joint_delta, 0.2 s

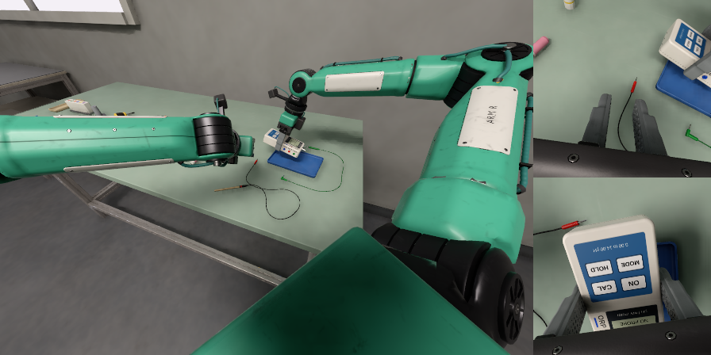R joints -39 115 36 104 115 -67 -5, 559 -411 922, 13 21 -97, 52 -85 -11, 70. L joints 109 1 -98 103 -123 60 -102, 535 -229 978, 58 -49 -65, -65 -76 -1, 24. Torso joints 496. Camera 123 -49 1291, 59 -40 -70, -56 -83 0

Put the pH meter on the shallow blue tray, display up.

R518516464521466456549490 L500500500499500500500500
